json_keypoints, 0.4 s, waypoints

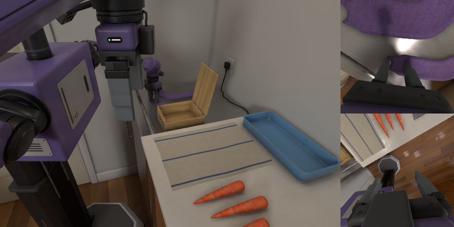R 344 -248 1284, 0 0 -100, 0 -100 0, 94. L 315 471 864, 1 0 -100, 75 -66 1, 41. Base. Camera 414 -557 1455, 0 83 -56, 100 0 0
{"right": {"points": [343.9, -248.4, 1403.8, 344.0, -191.3, 1283.9, 344.0, -305.3, 1283.8]}, "left": {"points": [314.1, 471.9, 983.9, 337.8, 451.2, 864.2, 291.9, 491.6, 863.7]}, "base": [0.0, 0.0, 0.000]}

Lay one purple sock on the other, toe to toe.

{"right": {"points": [344.7, -247.7, 1404.0, 344.7, -190.7, 1284.0, 344.7, -304.7, 1284.0]}, "left": {"points": [321.2, 464.7, 981.8, 336.8, 451.4, 861.8, 305.5, 478.5, 861.9]}, "base": [-0.1, 0.0, -0.001]}
